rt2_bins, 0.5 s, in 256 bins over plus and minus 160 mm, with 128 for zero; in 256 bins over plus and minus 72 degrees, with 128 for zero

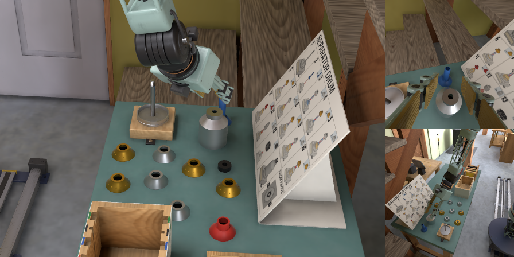R 807 441 144, 32 62 -72, 91 -42 5, 56. Camera 783 -827 971, -1 80 -60, 100 4 3

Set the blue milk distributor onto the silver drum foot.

0 133 153 113 131 131 128 174
